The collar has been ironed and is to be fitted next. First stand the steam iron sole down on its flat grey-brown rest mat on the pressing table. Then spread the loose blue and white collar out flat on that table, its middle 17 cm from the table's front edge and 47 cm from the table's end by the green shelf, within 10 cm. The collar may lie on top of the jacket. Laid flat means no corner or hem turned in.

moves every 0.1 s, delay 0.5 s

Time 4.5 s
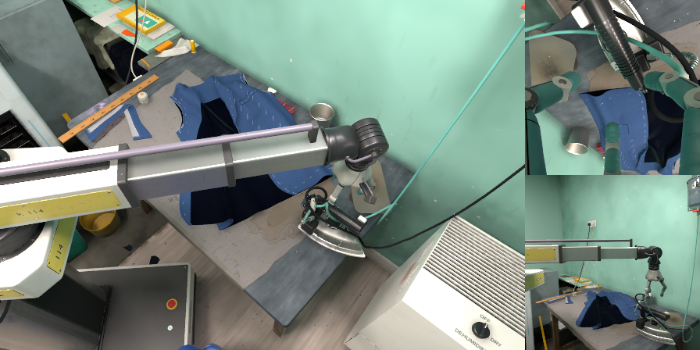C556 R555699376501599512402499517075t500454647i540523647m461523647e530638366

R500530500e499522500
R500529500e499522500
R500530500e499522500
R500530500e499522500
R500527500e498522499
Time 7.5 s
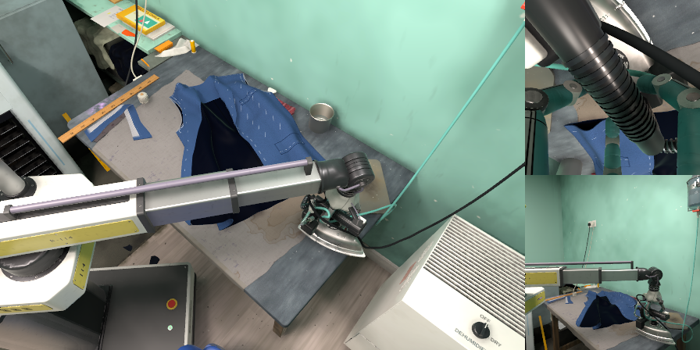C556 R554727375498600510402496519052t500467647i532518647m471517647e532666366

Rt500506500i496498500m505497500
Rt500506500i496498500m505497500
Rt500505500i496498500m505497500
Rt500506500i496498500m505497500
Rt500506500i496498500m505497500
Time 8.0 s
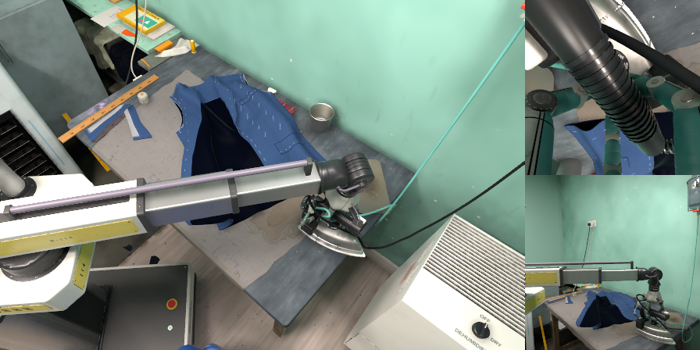C556 R554727375498599510402496519037t500476647i526515647m478513647e532666366

Rt500506500i496497500m505497500
Rt500506500i496497500m505497500
Rt500506500i499500500m505497500
Rt500506500m505497500
Rt500506500i500501500m505497500
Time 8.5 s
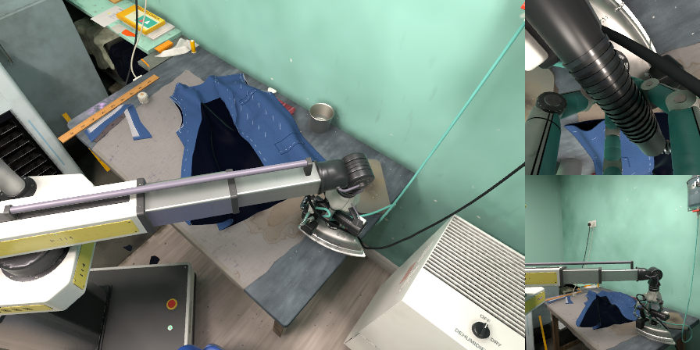C556 R554727375498599510402496519023t500485647i521512647m484509647e532666366

Rt500506499m506497499
Rt500506499m506497499
R500501497503499496500t500506499m506496499
Rm506495499
Rt500504498i498499499
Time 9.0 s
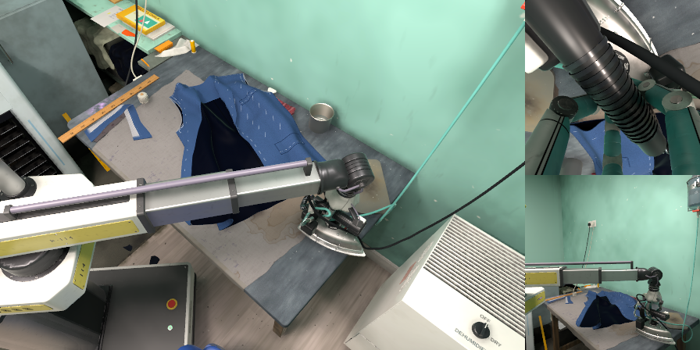C556 R554727375498599510402496519011t500493647i520512647m491505647e532666366

R500502496t500516491i483490492m518488487
Rt500527482i469482480m531481472
Rt500534473i462478469m538476458
Rt500532474i464479471m536475460
Rt500531476m533474462
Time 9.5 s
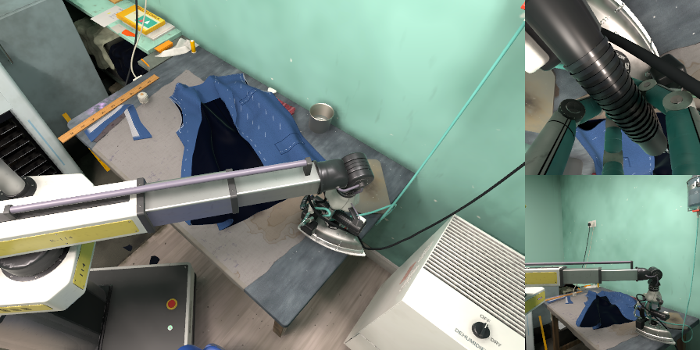C556 R554727375498599510402497519009t500495649i521512647m493505650e531666366

R500497498i466480473m532473463e494496494
R501489498t500529477e494488495
R500480499i466479472e495481496
R498475500e496477498
R497470499i469484475e497477497
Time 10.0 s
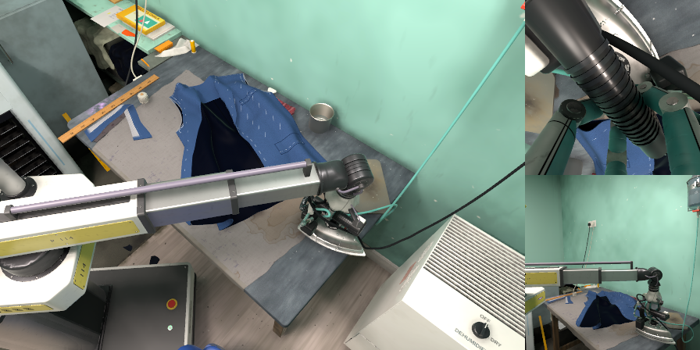C556 R554727374499599510402497519002t500500646i515510645m500509646e531666365

R498477500i471487477
Re500493502
R499497499e501503501
Re501507501
Re501506501
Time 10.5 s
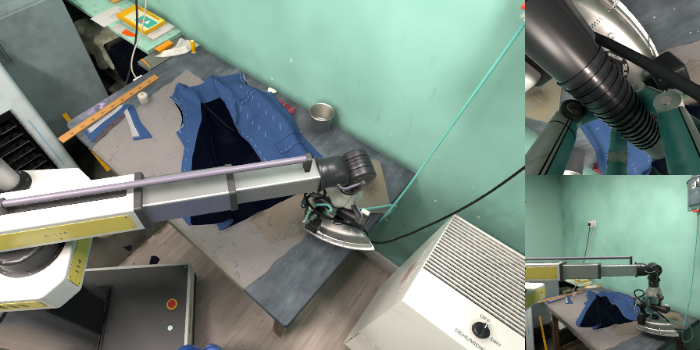C556 R555717374501599513402499518000t500500645i511503642m501510646e529656363

R498499500e501506502
Re501506502
Re501506502
R498500499498500501500e501506501
Re501506501
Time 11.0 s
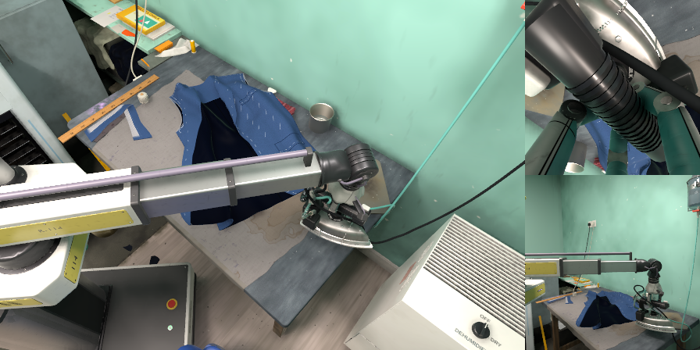C556 R555714374502599513402499518000t500501645i511503642m501510646e529653363

Re501506501
Re501506500
Re501506500
Re501506500
R499499499e501506500
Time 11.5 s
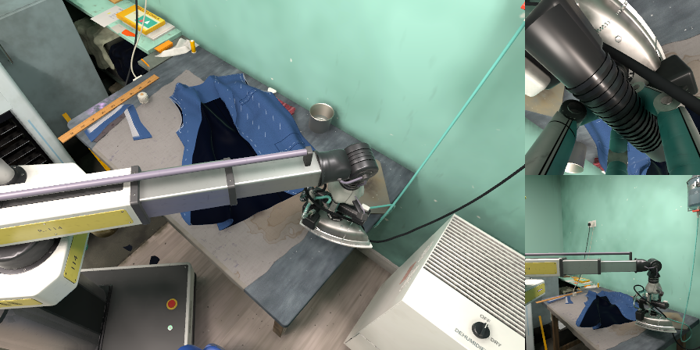C556 R555714374501599512402499518000t500501645i511503642m501510646e529653364

R503499504499502500500e504506504
R508500510499506500500e508506510
R515500519499511501500e515506518
R522500527499515501500e521506526
R526500531499517500500e523506530
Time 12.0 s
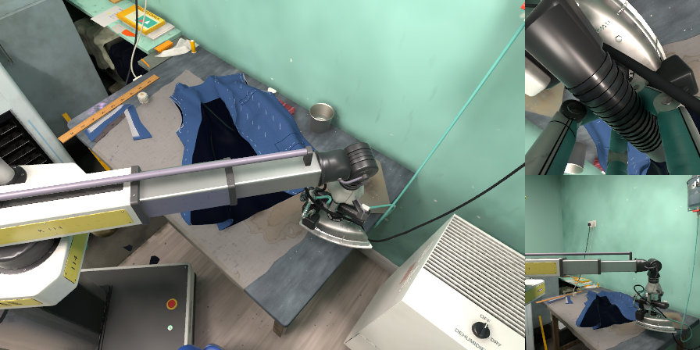C556 R555714374501599512402499518000t500501645i511503642m501510646e529653364

R526500532499518500500e523506531
R526499532500518500500e524506531
R526499532500518500500e524506531
R526499532499518500500e524506532
R526500531499518500500e525506532
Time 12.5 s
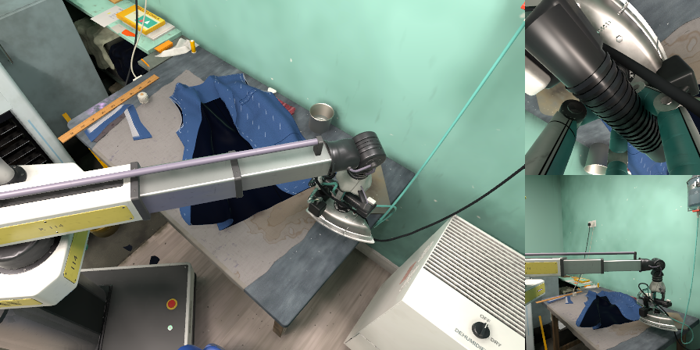C556 R565714386504599511408499539000t500501645i511503642m501510646e538653375

R526500532500518500500e525506532
R525499531500518500500
R525499532500517501500e526505533
R525499532500517501500e527506533
R522499527500516500500e523506529
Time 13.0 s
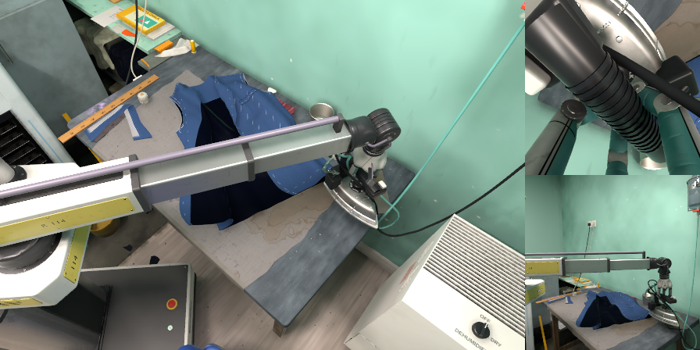C556 R580714404508599509426499568000t500501645i511503642m501510646e551653392

R517499521500512500500e517506522
R509499511500507501500e511506513
R502499503e505506505
Re500505500
R497498499e500505500
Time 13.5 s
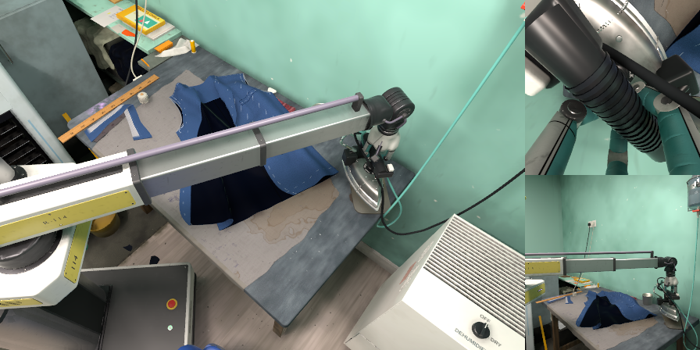C556 R595714421511599507452499588000t500501645i511503642m501510646e564653410

Ri471487478e500506500
Re500506500
Re500506500
R498499499e500506500
Re500506500
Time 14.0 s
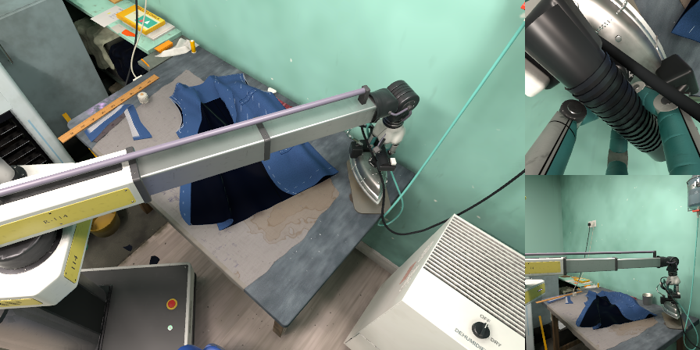C556 R597714424511599506457499591000t500501645i511503642m501510646e567653413

Re500506500
Re500506500
Re500506500
Re500506500
Re500506500
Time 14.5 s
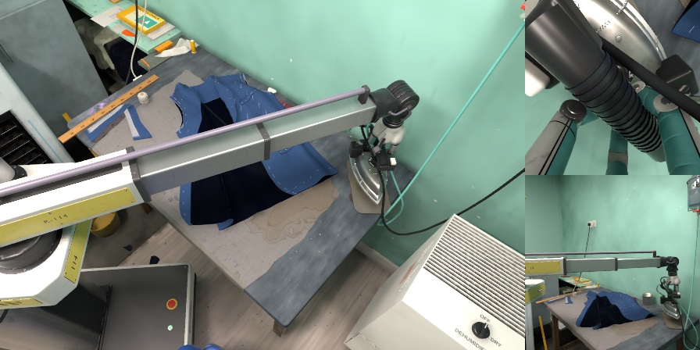C556 R597714424511599506457499590000t500501645i511503642m501510646e567653413

Re500506500
R498500499e499507499
R498506499e500511499
R498514499e500515500
R498520499e500520500
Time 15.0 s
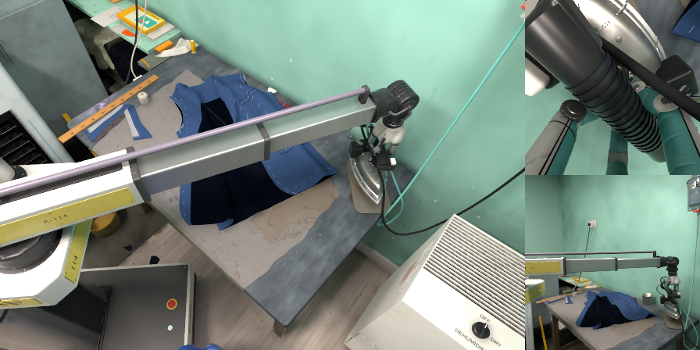C556 R597714424511599506457499590000t500501645i511503642m501510646e567653413

R498521499e500521500
R498519499e500521500
R498514499e499520499
Re501513500
R498500500e500507501
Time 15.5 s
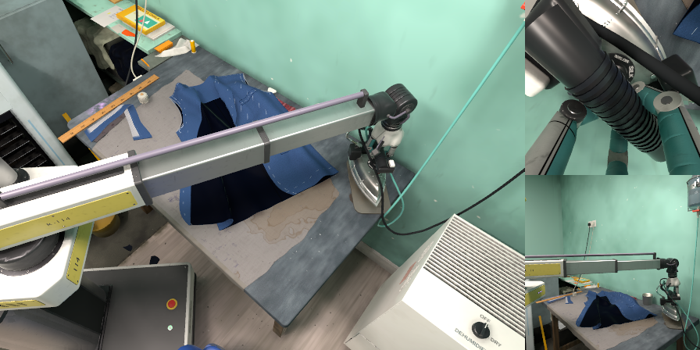C556 R597720424511599506457499590000t500501645i511503642m501510646e567659413

Re500505502
Re500506501
Re499506501
Re499506501
Re499506501
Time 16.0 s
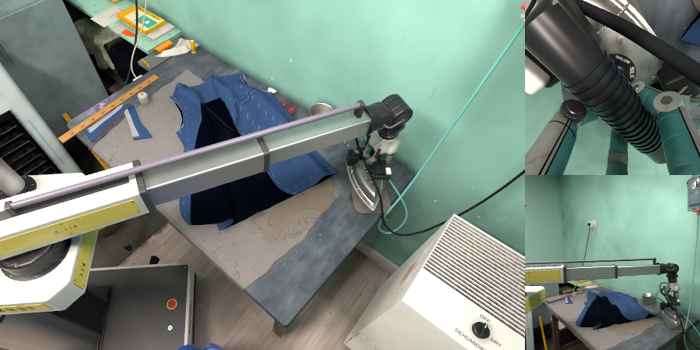C556 R597726423511599506457499590000t500501645i511503642m502510646e567665413

Re499506501
Re499506501
R498501500e498508499
R498504500e498510499
R498504500e498509500
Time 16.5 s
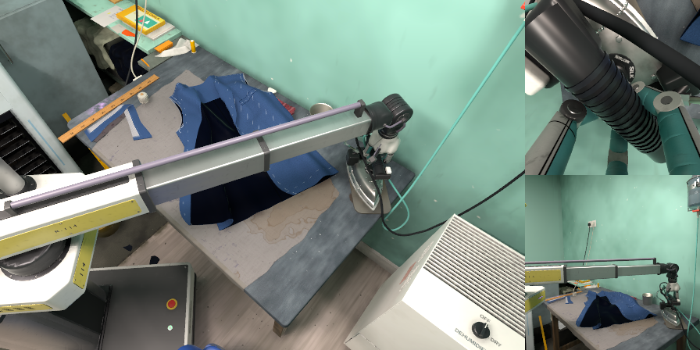C556 R597726424511599506457499590000t500501645i511503642m502510646e567665413

Re499508502
Re498506504
R498501503e497506505
R498501503e496506506
Re496506506
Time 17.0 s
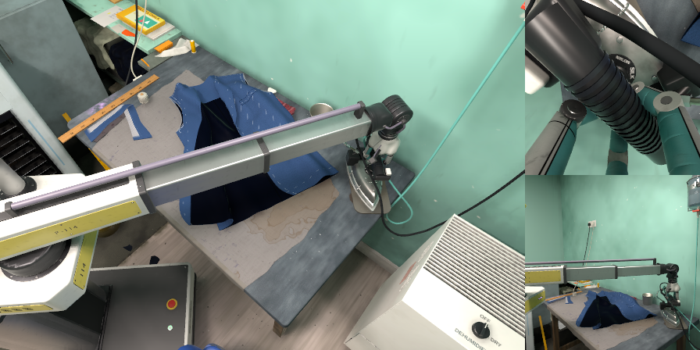C556 R597727423510599507457498590000t500500645i511503642m502510646e567666412

Re496506506
Re496506506
R500495499500500501500
Re500500499
R499497499e498503502
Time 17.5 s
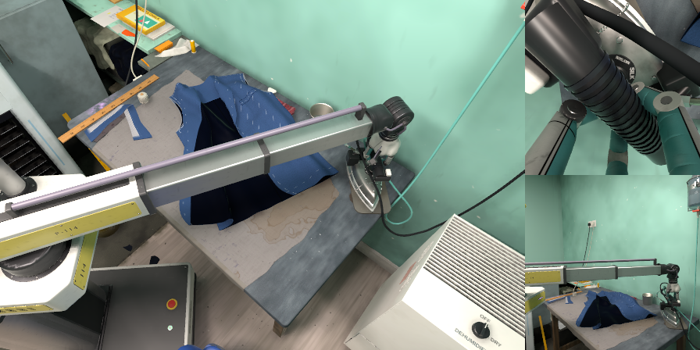C556 R597727423510599508457497590000t500500645i511502642m502510646e568666412

R497499499e497506502
R498500498e499506499
R499499497e500506498
R499499497e501504498
Ri472487478m531473464e501505499
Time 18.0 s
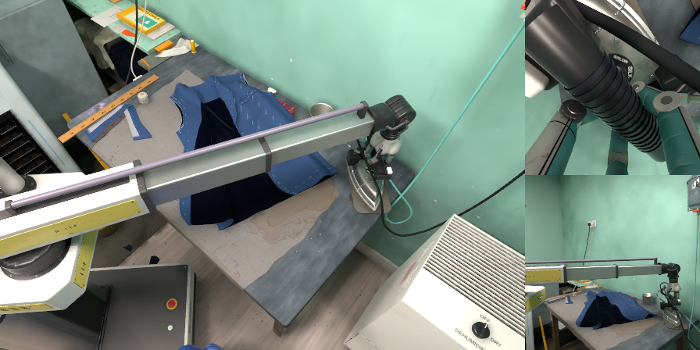C556 R598726424509599508457497590000t500501645i511502642m502510646e568664412

R499505499500500500500t500521484i477490484m526476471e500506500
R499505500t500495497i497502497m502489491
R498502502t500461503i520515504m472507501
Rt500460502i527519505m466512502
R498501502t500465501i529521503m461516503
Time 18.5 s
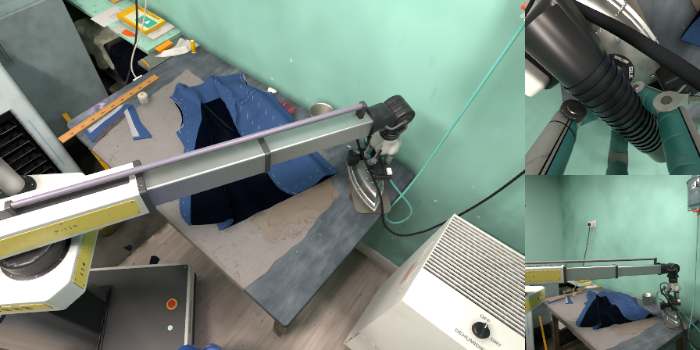C556 R598726423510599507457497590000t500501645i511502642m502510646e568665411

R498502503t500483499i524517501m476511501
Rt500488499i517512499m488504500
R499502500t500490500i511508499
Rt500491499i505504499m499500500
Ri501501500
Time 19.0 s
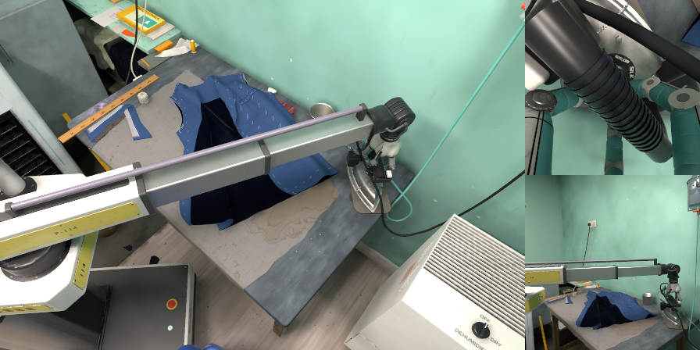C556 R598727423509599508457497590054t500465647i533518646m473518647e568666411

Rt500497500i498498501
Ri496497501
Rt500500501i494496501
Rt500501501i493495501
Rt500502500i494495500
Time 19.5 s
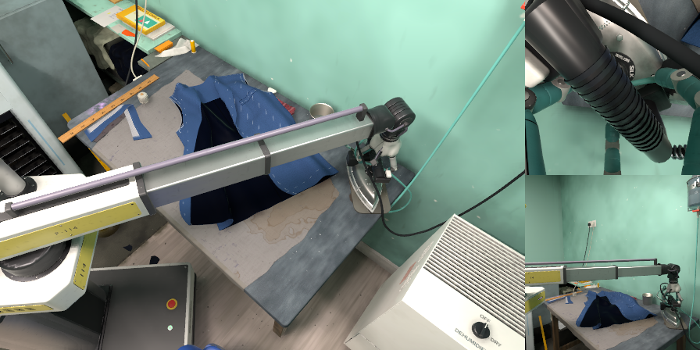C556 R598727423509599509456496590083t500452646i548529645m462522647e568666411

R498502502t500503500
Rt500503500i497498500
Rt500503500
R498501502t500503500
R498501503498501498500
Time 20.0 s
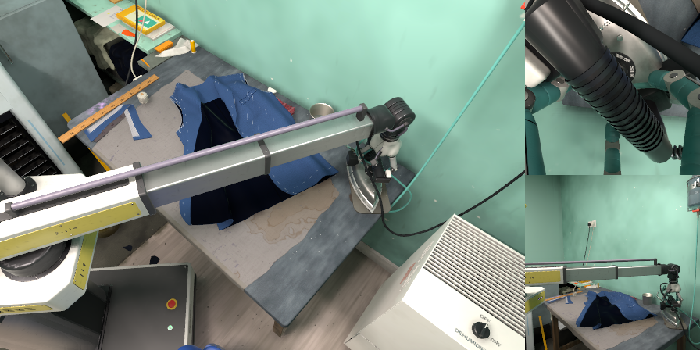C556 R598727422509599508456496590077t500452647i541524647m462522647e568666411

R498501503497501498500t500502500
hold
Rt500501500
hold
hold
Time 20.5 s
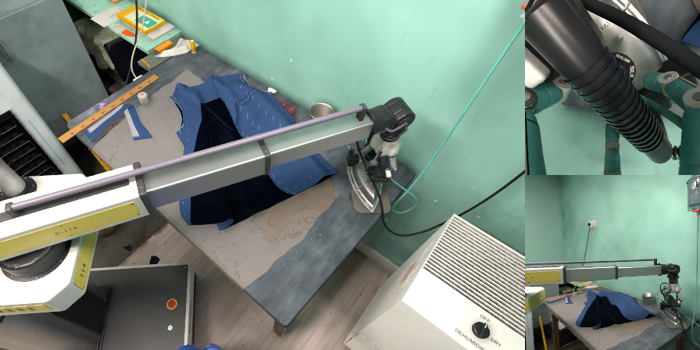C556 R598727422510599508456497590073t500455647i538522647m462522647e568666411

hold
hold
hold
Rt500499500
hold
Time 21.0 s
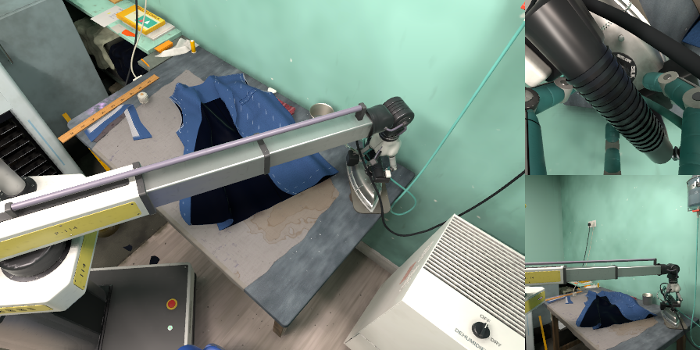C556 R598727422510599508457498590072t500456647i538522647m462522647e568666411

R498501503
R498497503e497495505
R498490503498500499500e497489505
R498483502e497482505
R498477501e497479504
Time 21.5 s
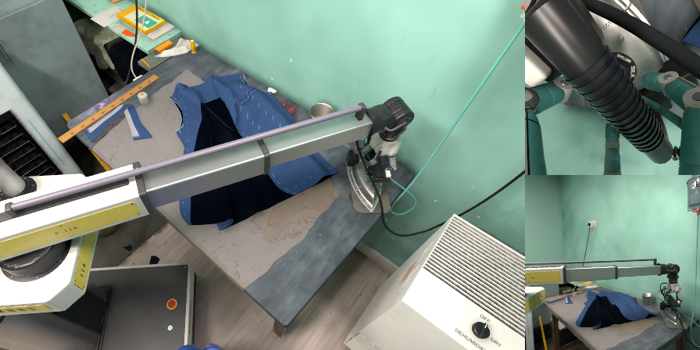C556 R598727422510599508457497590072t500456647i538522647m462522647e568666411

R499473501e497478503
R500473500e498478501
R501473499e500478499
R501472499e500478499
R500474499e500478499
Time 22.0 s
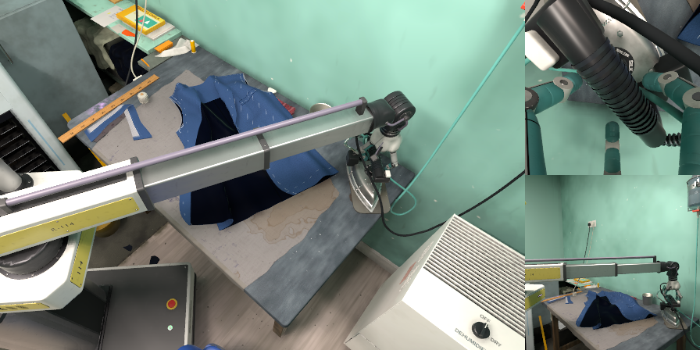C556 R597720423511599507456499590072t500456647i538522647m462522647e567659413

R499473500e500478500
R499473501i501501500e499478501
R500474501e500478501
R500474500e500478500
R500473500e500478500
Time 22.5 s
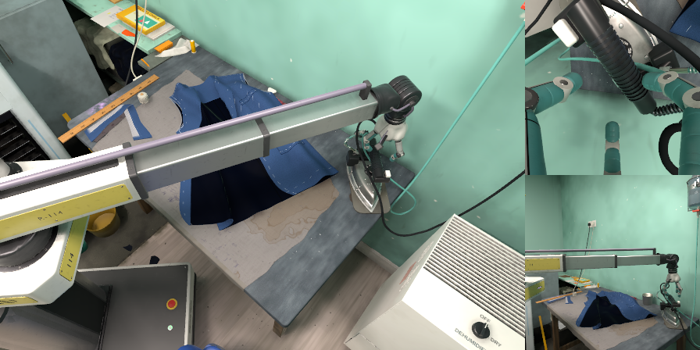C556 R597707423512599506457499590072t500456647i538522647m462522647e567647412

R500475500e500478500
R500480500e502478501
R500487500e501486501
hold
hold
